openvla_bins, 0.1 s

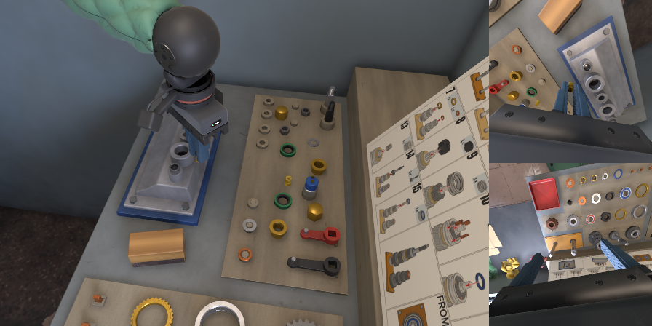R -95 290 12, -2 65 76, 6 -75 65, 110. L -78 -20 648, -1 65 76, -64 -59 49, 11. Base. Camera 601, 2 -65 -76

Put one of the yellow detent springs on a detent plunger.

128 128 128 128 128 128 255 118 128 126 129 133 134 19 128 128 128
